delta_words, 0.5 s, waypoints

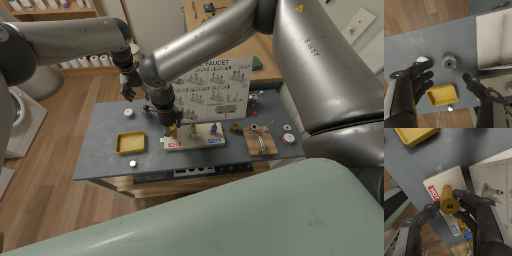R -84 552 342, 3 100 7, 20 -8 98, 32, tips 0 -23 145, 23 18 145, 0 27 147, -23 15 144. L -249 528 500, 0 100 1, 98 0 -18, 58, tips 0 39 145, 23 -37 146, 0 -37 147, -23 -37 146. Base. Head -16 58. Camera 670, 0 85 53, 100 0 0

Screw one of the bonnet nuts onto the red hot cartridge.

R down 12 close 15t500511497i500499500m500482494r500499500 L right 0 close 1t500500500i500500500m500500500r500500500 B500500500 E501500
